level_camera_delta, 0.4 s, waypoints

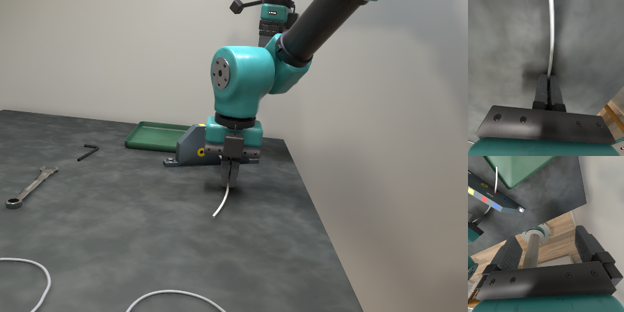R 91 51 987, 0 100 0, 28 0 96, 94. L 19 258 715, 0 100 9, 100 0 3, 3. Camera 1081, 3 29 96, 99 -11 0

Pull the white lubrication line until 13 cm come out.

L495494547502482500497
